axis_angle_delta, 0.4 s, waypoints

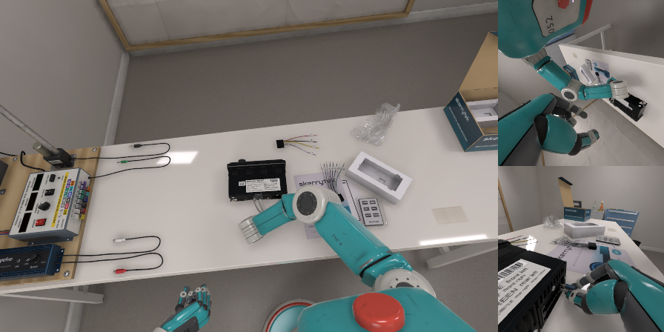R 342 -264 21, 40 -62 -67, -81 -59 6, 0, tips 10 24 82, 11 35 83, 4 29 45, -6 27 40, -14 27 36. L 312 57 288, 66 -52 -54, 68 73 13, 10, tips 9 -17 82, 10 -45 83, 4 -29 49, -6 -27 44, -14 -25 40. Camera 181 4 808, 36 -33 -87, -77 -64 -7

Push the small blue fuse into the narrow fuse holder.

right position: 0.2 -0.4 0.0; rotation: 1.00 0.09 -0.01 3.5; thumb: 0.1 0.8 -0.3; index: 0.1 -0.6 -0.2; middle: 0.0 0.0 0.0; ring: 0.0 -0.1 0.2; little: 0.0 0.0 0.0
left position: 0.0 0.0 -0.1; rotation: 0.18 -0.27 -0.95 0.4; gripper: 1.0; thumb: 0.0 0.0 0.0; index: 0.0 0.0 0.0; middle: 0.0 0.0 0.0; ring: 0.0 0.0 0.0; little: 0.0 0.0 0.0
